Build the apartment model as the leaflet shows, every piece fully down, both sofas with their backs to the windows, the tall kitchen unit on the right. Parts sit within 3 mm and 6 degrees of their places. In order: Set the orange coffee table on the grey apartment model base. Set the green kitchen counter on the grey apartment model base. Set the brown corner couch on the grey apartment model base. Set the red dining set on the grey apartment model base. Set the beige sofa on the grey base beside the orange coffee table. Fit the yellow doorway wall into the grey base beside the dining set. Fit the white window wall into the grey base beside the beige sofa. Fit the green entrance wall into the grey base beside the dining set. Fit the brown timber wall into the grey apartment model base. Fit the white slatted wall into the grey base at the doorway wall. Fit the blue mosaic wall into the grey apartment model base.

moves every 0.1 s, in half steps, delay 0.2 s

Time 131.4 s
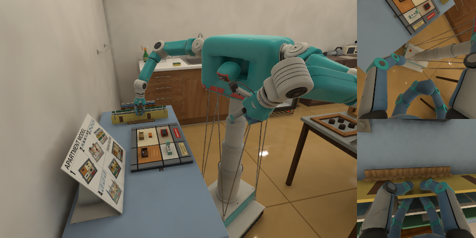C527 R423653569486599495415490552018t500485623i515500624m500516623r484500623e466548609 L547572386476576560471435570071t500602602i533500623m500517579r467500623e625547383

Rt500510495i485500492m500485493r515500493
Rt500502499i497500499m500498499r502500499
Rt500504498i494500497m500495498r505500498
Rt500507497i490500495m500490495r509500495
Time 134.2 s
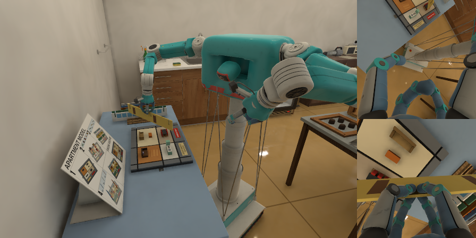C527 R448630523489599507496492600008t500490622i510500622m500511622r489500622e457553588 L547572386476576560471435570071t500602602i533500623m500517579r467500623e625547383

R537498432498540501500t500504498i493499497m500494497r506499497
R540506433500538500500r506499497
R538514434500538500500i494499497r506499497
R536526437498538501500t500504498i494499497m500494497r505499497
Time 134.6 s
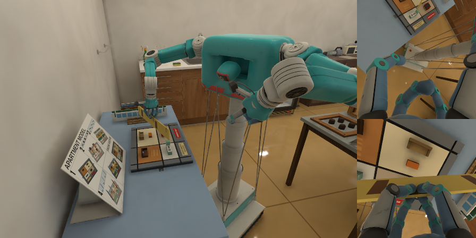C527 R457631508492599510525493596008t500489622i510500623m500511622r489500622e456560574 L547572386476576560471435570071t500602602i533500623m500517579r467500623e625547383

R532542444498536501500i494499497m500495497r505499498
R527554460498530501500t500503498i495499497r505499498
R516552479498522501500i495499497r505499498
R507538492500512500500i495499497
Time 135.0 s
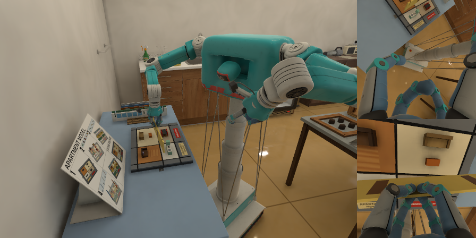C527 R463640496495599511549493587009t500489622i510500623m500511622r489500622e458570561 L547572386476576560471435570071t500602602i533500623m500517579r467500623e625547383

Rt500505498i493499497m500494497r506499497
Rt500506497i491499496m500492496r508499496
R501496502498500501500i490499495m500491496r509499495
Ri491499495r509499495
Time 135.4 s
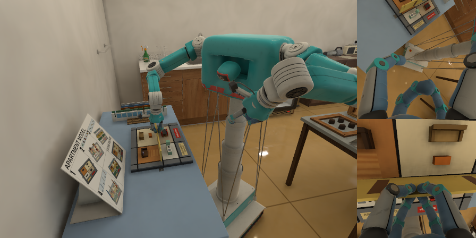C527 R464645495495599511554493584008t500489622i510500622m500511622r489500622e460573559 L547572386476576560471435570071t500602602i533500623m500517579r467500623e625547383

Ri492499496m500492496r508499496
R504500503497500499500t500505498i493499497m500493497r507499497
R508508507495498498500t500504498i493499497r506499497
R509510509i493499497m500494497r506499497
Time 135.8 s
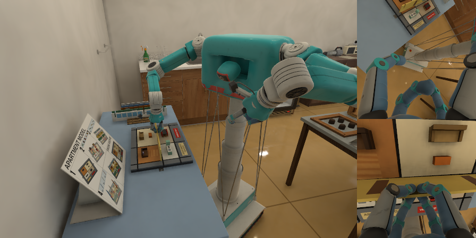C527 R464645495495599510554494584008t500489622i510500622m500511622r489500622e460573560 L547572386476576560471435570071t500602602i533500623m500517579r467500623e625547383

R505504506497498499500i494499497r505499497
Rt500503499i495499497m500495498r504499498
Ri495499497m500496498r504499498
Ri496499498r504499498
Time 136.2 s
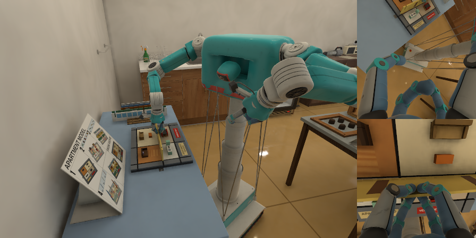C527 R465647496496600508553495585008t500489622i510500623m500511622r489500622e460574562 L547572386476576560471435570071t500602602i533500623m500517579r467500623e625547383

R500498500501500502500t500502498i496499498m500497498r503499498
R499502498504500503500t500502499i497499499r503499499
R499504498i497499499m500498499r502499499
R503504501t500504498i494499497m500495498r505499498
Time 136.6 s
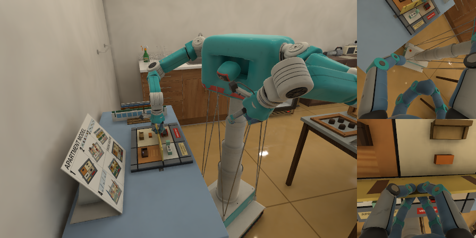C527 R465647496495599509553495585009t500489622i511500623m500511622r489500622e460574561 L547572386476576560471435570071t500602602i533500623m500517579r467500623e625547383

R504502503i493499496m500494497r506499497
R504500503i494499497r506499497
R505500502i495499497r505499497
Ri495499497r505499497
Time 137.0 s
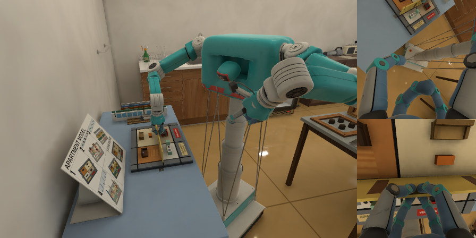C527 R465648496495599509553495585008t500489622i510500622m500511622r489500622e461575561 L547572386476576560471435570071t500602602i533500623m500517579r467500623e625547383

R503500501t500504498i494499497r506499497
R500502500502500499500i493499497m500494497r506499497
R497506499504500498500t500505497i492499496m500493496r507499496
R498506496504498498500i492499496r507499497
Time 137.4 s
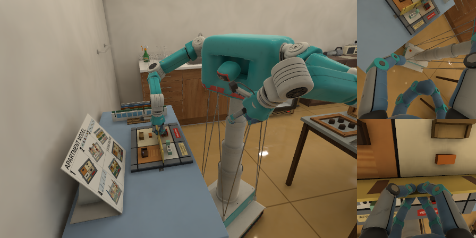C527 R465649496495599510553494584008t500489622i510500622m500511622r489500622e461575560 L547572386476576560471435570071t500602602i533500623m500517579r467500623e625547383

R499506498504500498500i492499496r507499497
Rt500506497i491499495m500492496r508499496
R501500502i490499495m500491496r509499496
Ri490499495r509499496
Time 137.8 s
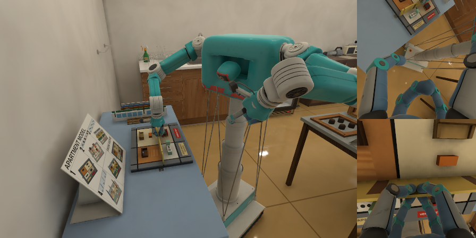C527 R465651496497599512553491584008t500490622i510500622m500511622r489500622e462576558 L547572386476576560471435570071t500602602i533500623m500517579r467500623e625547383

Ri491499495r509499496
Ri491499495r508499495
Ri492499496m500492496r508499496
Rt500503499i496499498m500496498r504499498
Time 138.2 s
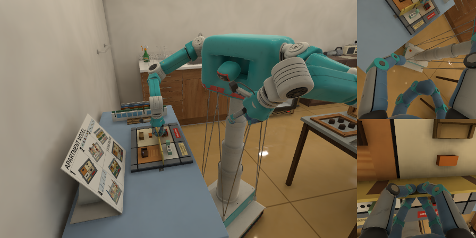C527 R465651496497599512553491584008t500490622i510500622m500511622r489500622e462576558 L547572386476576560471435570071t500602602i533500623m500517579r467500623e625547383

Rt500499500i500500501m500499500r500500501
Rt500498500i501500500m500502500r499500500
R501500502t500497500i503500500m500503500r497500500
Rt500497500i504500500m500504500r496500500
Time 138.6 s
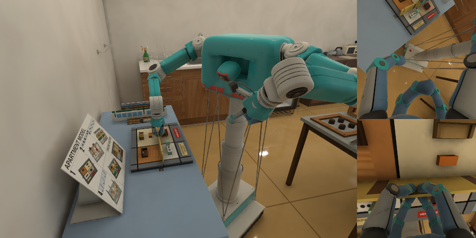C527 R465651496497599512553491584010t500488622i511500623m500512622r488500623e462576558 L547572386476576560471435570071t500602602i533500623m500517579r467500623e625547383

Rt500493500i508500500m500508500r492500500
Rt500493500i508500500r492500500
hold
Rt500497501m500503501r497500501
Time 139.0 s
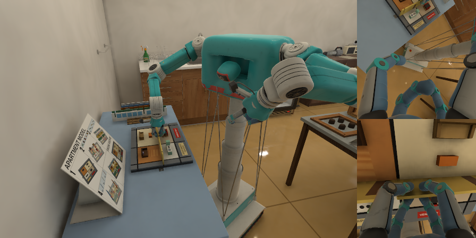C527 R465651496497599512553491584023t500482622i518500623m500518622r482500622e462576559 L547572386476576560471435570071t500602602i533500623m500517579r467500623e625547383

hold
hold
hold
R501478502500498500500
